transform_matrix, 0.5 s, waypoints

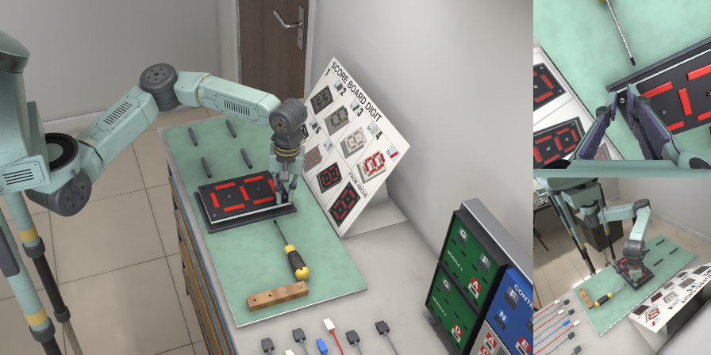R 756 -78 70, 0 0 -100, -89 45 0, 15. Base. Camera 333 -1082 1115, 26 69 -67, 94 -34 0
matrix: -0.452 -0.892 -0.003 0.756 -0.892 0.452 0.004 -0.078 -0.002 0.004 -1.000 0.070; gripper: 0.015
base: 0.000 0.000 0.000

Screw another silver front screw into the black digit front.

matrix: 0.659 -0.752 0.000 0.763 -0.752 -0.659 0.002 -0.078 -0.001 -0.001 -1.000 0.070
